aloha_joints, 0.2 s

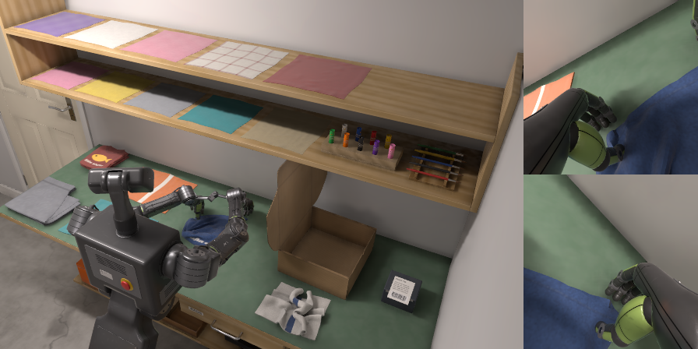R joints 64 -3 -58 35 34 -53 26, 677 -6 16, -3 -1 -100, 98 21 -3, 40, tips 15 19 125, 21 74 125, 4 74 126, -13 74 122, -28 76 109. L joints 44 21 -47 82 13 -82 61, 595 168 17, -1 -2 -100, -93 -37 2, 34, tips 15 -22 124, 21 -71 125, 4 -71 125, -12 -72 121, -27 -74 109. Torso joints 442. Base. Camera -681 -832 1384, 72 38 -58, 47 -88 0
[0.771, 0.370, -0.820, 1.429, 0.233, -1.433, 1.063, 0.35, 0.015, -0.022, 0.124, 0.021, -0.071, 0.125, 0.004, -0.071, 0.125, -0.012, -0.072, 0.121, -0.027, -0.074, 0.109, 1.113, -0.054, -1.020, 0.619, 0.590, -0.925, 0.455, 0.42, 0.015, 0.019, 0.125, 0.021, 0.074, 0.125, 0.004, 0.074, 0.126, -0.013, 0.074, 0.122, -0.028, 0.076, 0.109, 0.442, 0.000, 0.000, 0.000]

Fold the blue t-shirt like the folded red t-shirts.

[0.772, 0.368, -0.821, 1.424, 0.233, -1.430, 1.063, 0.31, 0.016, -0.027, 0.124, 0.021, -0.068, 0.125, 0.004, -0.070, 0.125, -0.012, -0.067, 0.121, -0.027, -0.068, 0.109, 1.111, -0.049, -1.040, 0.620, 0.601, -0.917, 0.464, 0.36, 0.016, 0.025, 0.124, 0.020, 0.071, 0.125, 0.004, 0.072, 0.125, -0.013, 0.068, 0.122, -0.028, 0.070, 0.109, 0.442, 0.000, 0.000, 0.000]
